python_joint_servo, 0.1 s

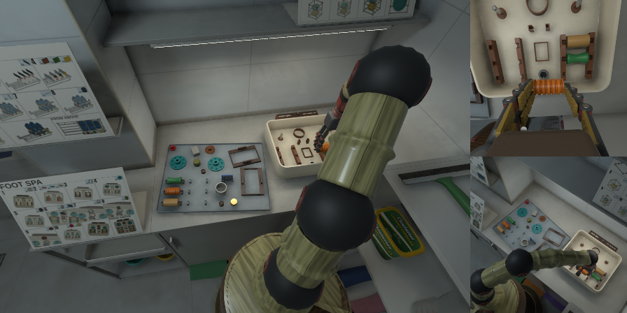R joints 59 17 29 85 1 48 -35, 336 -510 998, 0 1 -100, -43 -90 -1, 59. Torso joints 255. Base. Camera 37 146 1738, 50 -32 -81, -54 -84 0
arm.servo_j([1.037, 0.302, 0.511, 1.488, 0.013, 0.845, -0.604])
arm.gripper.move(0.059)
torso.move(0.255)
base.move(0.000, 0.000, 0.000)

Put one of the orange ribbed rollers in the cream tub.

arm.servo_j([1.105, 0.380, 0.485, 1.402, 0.006, 0.872, -0.677])
arm.gripper.move(0.051)
